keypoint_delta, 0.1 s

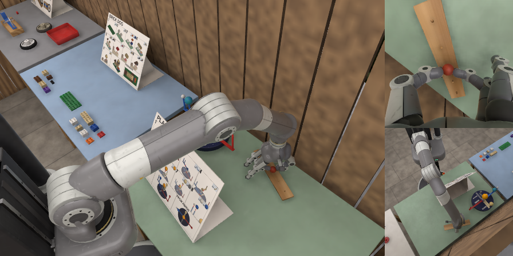R 232 1091 711, 0 100 0, -100 0 1, 20, tips 0 -24 158, 30 103 173, 0 19 160, -30 103 173. Base. Camera 1881, -7 75 66, 100 9 0

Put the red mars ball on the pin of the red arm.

R497485501485500500515500500t500505498i500496501m500495498r500496502
